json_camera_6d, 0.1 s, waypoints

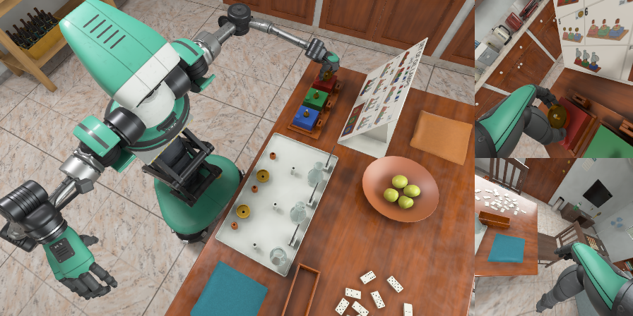R -310 238 658, 10 47 88, 53 73 -44, 96, tips 15 -12 123, 21 106 124, 4 106 125, -13 107 122, -28 104 102. L 403 -378 1289, 8 44 89, -80 56 -20, 47, tips 15 -12 125, 24 -74 126, 6 -74 125, -10 -43 56, -22 -41 51. Base. Camera 1092, -10 -47 -88
{"right": {"position": [-0.310, 0.238, 0.658], "rotation": [0.844, -0.506, 0.175, 0.527, 0.725, -0.444], "gripper": 0.096, "thumb": [0.015, -0.012, 0.123], "index": [0.021, 0.106, 0.124], "middle": [0.004, 0.106, 0.125], "ring": [-0.013, 0.107, 0.122], "little": [-0.028, 0.104, 0.102]}, "left": {"position": [0.403, -0.378, 1.289], "rotation": [0.588, 0.703, -0.400, -0.805, 0.558, -0.203], "gripper": 0.047, "thumb": [0.015, -0.012, 0.125], "index": [0.024, -0.074, 0.126], "middle": [0.006, -0.074, 0.125], "ring": [-0.010, -0.043, 0.056], "little": [-0.022, -0.041, 0.051]}, "base": [0.000, 0.000, 0.000]}

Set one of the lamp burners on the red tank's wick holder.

{"right": {"position": [-0.309, 0.238, 0.657], "rotation": [0.845, -0.506, 0.175, 0.526, 0.725, -0.445], "gripper": 0.096, "thumb": [0.015, -0.012, 0.123], "index": [0.021, 0.106, 0.124], "middle": [0.004, 0.106, 0.125], "ring": [-0.013, 0.107, 0.122], "little": [-0.028, 0.104, 0.102]}, "left": {"position": [0.404, -0.376, 1.291], "rotation": [0.326, 0.834, -0.445, -0.941, 0.331, -0.069], "gripper": 0.033, "thumb": [0.017, -0.026, 0.123], "index": [0.023, -0.068, 0.125], "middle": [0.006, -0.067, 0.124], "ring": [-0.010, -0.043, 0.056], "little": [-0.021, -0.041, 0.051]}, "base": [0.000, 0.000, -0.001]}
